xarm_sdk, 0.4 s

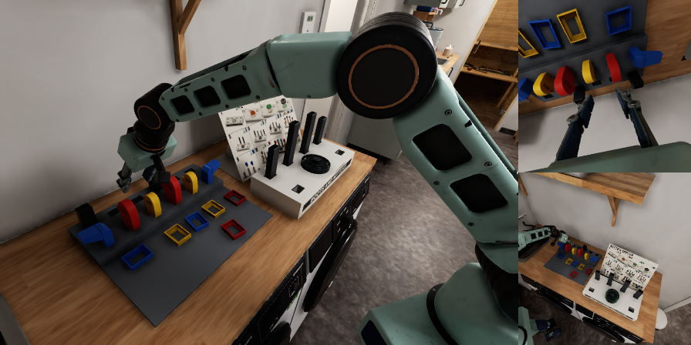R 533 555 178, 43 31 -85, -58 81 0, 52. Base. Camera -52 450 604, 76 -29 -58, -29 -95 9
arm.set_servo_cartesian([532.9, 555.1, 177.8, 179.9, 32.1, -144.5])
arm.set_gripper_position(319)
base.move(0.0, 0.0, 0.0)

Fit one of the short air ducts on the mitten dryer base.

arm.set_servo_cartesian([521.7, 651.0, 159.6, 179.8, 44.1, -144.2])
base.move(-0.1, -0.1, 0.0)
